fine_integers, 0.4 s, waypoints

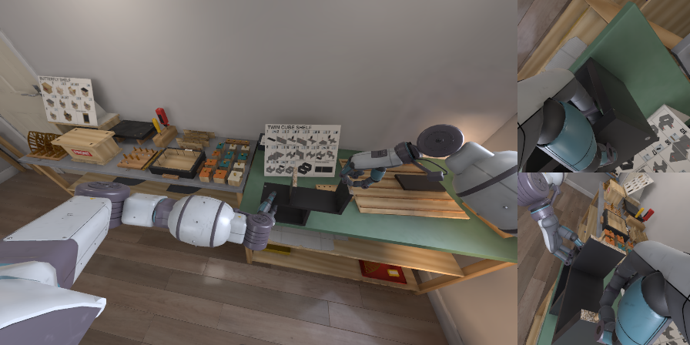R 585 -245 289, 3 8 -100, 26 96 9, 0, tips 24 49 133, 28 66 136, 9 54 92. L 592 29 137, 97 -24 0, 0 0 100, 8, tips 22 -38 154, 28 -67 154, 5 -67 154. Base. Camera 128 14 756, 70 12 -71, 17 -99 0
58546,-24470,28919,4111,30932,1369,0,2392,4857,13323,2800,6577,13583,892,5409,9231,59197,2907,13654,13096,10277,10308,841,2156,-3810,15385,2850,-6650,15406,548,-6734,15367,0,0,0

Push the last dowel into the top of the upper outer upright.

58522,-24474,27252,4112,30936,1366,0,2538,5697,12869,2973,5554,13015,893,5362,8774,59171,3013,13251,13128,10286,10327,0,2554,-8213,13479,2888,-4122,14138,658,-5706,14839,-4,7,0
